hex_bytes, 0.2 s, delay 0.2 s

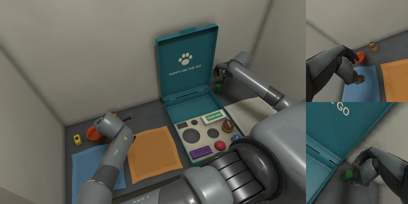R 320 809 836, 0 100 -1, -32 1 95, 53, tips 17 12 124, 27 82 125, 6 82 124, -13 40 67. L -256 732 454, -2 100 0, 68 1 -73, 51, tips 17 -13 123, 27 -81 125, 6 -81 124, -13 -40 66. Base. Camera 930, -7 76 64, 100 9 0

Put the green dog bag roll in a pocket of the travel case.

80280085980080080070E80080080080080080080080080080080080080080080080080080075D800800800800800800800800800800800800800800800
